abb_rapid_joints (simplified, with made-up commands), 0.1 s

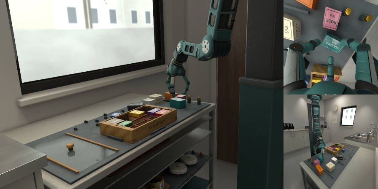R joints 9 10 84 14 -57 158, 506 -46 88, 1 0 -100, -99 -16 -1, 64, tips 0 -41 153, 35 20 152, -35 20 152. Torso joints 827. Base. Camera -572 655 381, 88 -41 -22, -43 -90 -6
MoveAbsJ [9.3,10.3,84.3,14.3,-56.6,157.9], v10, fine, tool0;
g_MoveTo 64.3;
Set_thumb [0.0,-40.8,152.6];
Set_index [34.7,20.0,152.4];
Set_middle [-35.0,20.2,152.4];
Set_torso [827.1];
Set_base [0.0,0.0,0.0];

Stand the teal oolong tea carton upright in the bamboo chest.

MoveAbsJ [9.3,10.6,82.8,14.6,-55.8,157.3], v60, fine, tool0;
g_MoveTo 64.1;
Set_thumb [0.0,-40.4,152.7];
Set_index [35.2,20.0,152.4];
Set_middle [-35.0,20.4,152.4];
